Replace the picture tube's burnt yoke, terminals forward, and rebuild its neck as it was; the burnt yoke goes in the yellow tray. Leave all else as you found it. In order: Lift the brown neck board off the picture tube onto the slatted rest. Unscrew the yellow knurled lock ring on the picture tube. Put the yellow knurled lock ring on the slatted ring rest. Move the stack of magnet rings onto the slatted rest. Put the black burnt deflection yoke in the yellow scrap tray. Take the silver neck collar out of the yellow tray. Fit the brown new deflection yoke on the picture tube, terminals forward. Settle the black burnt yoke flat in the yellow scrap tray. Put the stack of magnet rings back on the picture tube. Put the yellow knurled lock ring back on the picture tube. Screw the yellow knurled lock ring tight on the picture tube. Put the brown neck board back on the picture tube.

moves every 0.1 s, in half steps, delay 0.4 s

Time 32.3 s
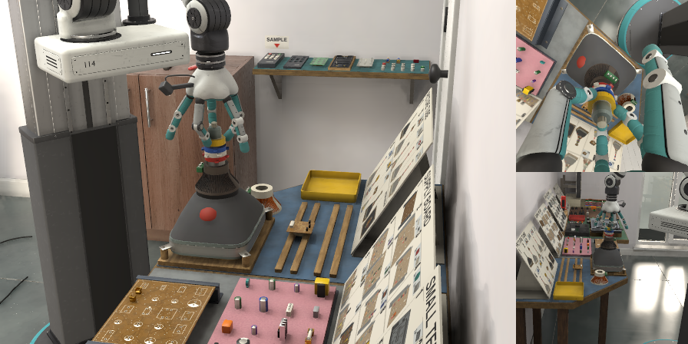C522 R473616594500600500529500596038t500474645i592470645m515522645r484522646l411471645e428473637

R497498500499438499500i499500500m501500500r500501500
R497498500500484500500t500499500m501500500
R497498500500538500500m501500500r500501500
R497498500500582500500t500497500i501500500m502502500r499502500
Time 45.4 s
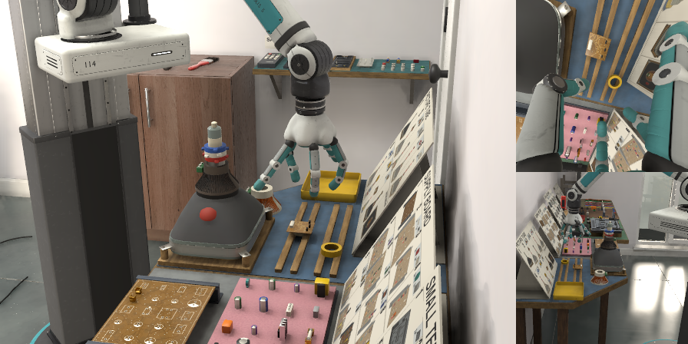C522 R517631581501600499559499420072t500456647i613463629m526536647r474536646l389464631e455499625

R428426523501522501500
R428428523501522501500
R428430523501522501500
R423444526501522501500l498499498
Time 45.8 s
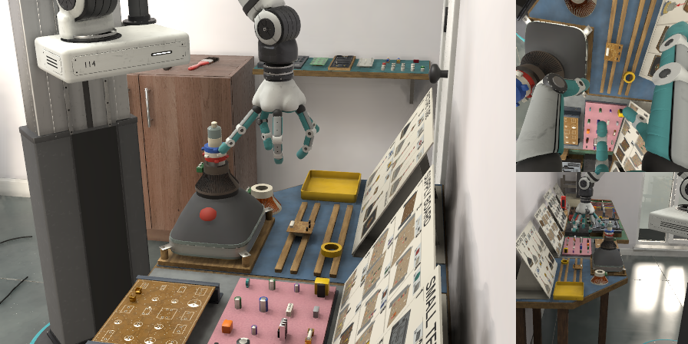C522 R504616585501600500547499412072t500456647i613463629m526536647r474536646l388463630e441483632

R416466527501520501500
R424496524501516501500
R444524516501512501500l499500499
R470552509500508500500
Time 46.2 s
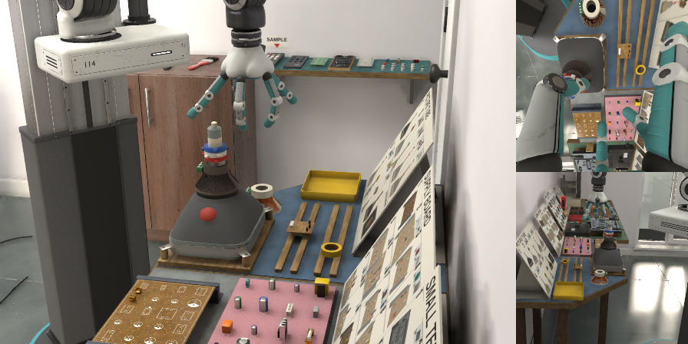C522 R488601590501600500532500405072t500456647i613463629m526536647r474536646l389464631e426471642

R487576504
R494588500
R497586500
R497568500l498499498
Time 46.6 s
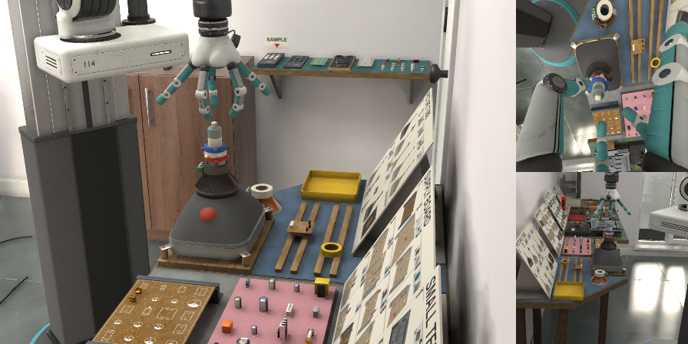C522 R474603595501600500521500402072t500456647i613463629m526536647r474536646l387463629e422469643

R496542501
R496522501t500503500m498497500r502497500
R497508500500500500500t500507500m496494500r504495500l499500499
R497502500t500510500m494492500r506492500
